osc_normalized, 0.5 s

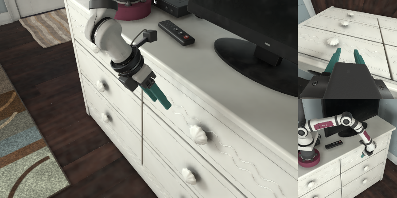R 414 164 167, -20 47 -86, -69 -69 -22, 42. Camera 905 193 613, -74 -9 -67, -13 99 2

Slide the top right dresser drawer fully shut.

[0.129, -0.130, 0.307, 0.000, 0.000, 0.000, -1.00]
